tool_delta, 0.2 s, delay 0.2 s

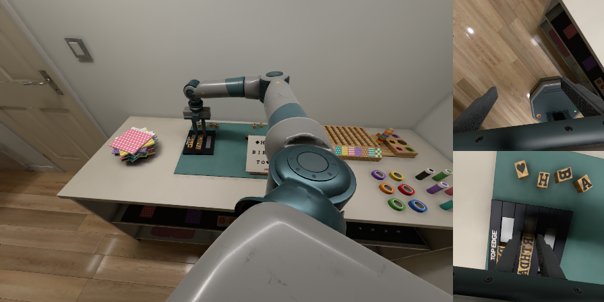R -143 550 657, 0 100 0, 100 0 -2, 32. L -555 325 39, 0 100 0, 57 0 82, 128. Base. Head -55 46. Camera 588, 0 72 70, 100 0 0

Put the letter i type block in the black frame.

R494545469500500498500 L500500500500500500500 B500500500
